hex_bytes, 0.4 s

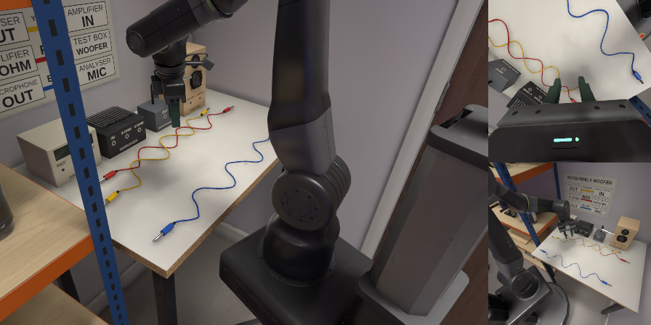R -147 403 774, 1 99 11, 31 11 -94, 34. Camera 573, 4 56 83, 100 -7 0

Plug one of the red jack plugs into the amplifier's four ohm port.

3E17AF75F78A4748DAB0D
